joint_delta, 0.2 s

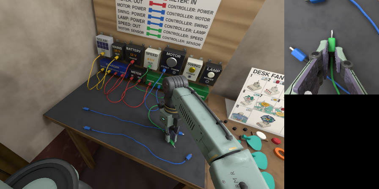R joints 83 108 -82 118 106 -104 166, 570 -201 24, -18 -20 -96, -76 66 1, 12. Torso joints 579. Base. Camera 252 -152 523, 70 22 -68, 36 -93 8

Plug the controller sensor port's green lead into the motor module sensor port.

R500503505498503497495488 B500500500
